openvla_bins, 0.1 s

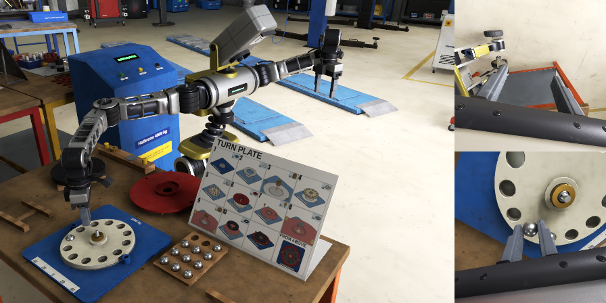R -430 204 1186, -1 89 46, 23 45 -87, 23. L 384 -236 1534, -1 89 45, 54 39 -75, 70. Base. Camera 793, 1 -89 -45

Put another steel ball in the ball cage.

123 133 131 128 129 130 39 128 128 128 128 128 128 163 128 128 128
